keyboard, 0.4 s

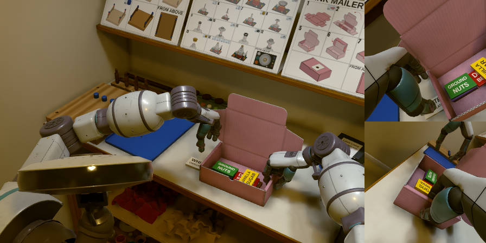R 317 984 1035, -13 99 8, -84 -15 52, 0, tips 21 51 154, 24 76 154, 9 56 78. L 91 901 1166, 1 100 1, -56 1 -83, 57, tips 22 -20 153, 30 -97 155, 6 -97 155. Base. Camera 1852, 0 57 82, 100 0 0

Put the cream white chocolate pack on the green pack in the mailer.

L> a18 f1 w11 i1 q2 z6
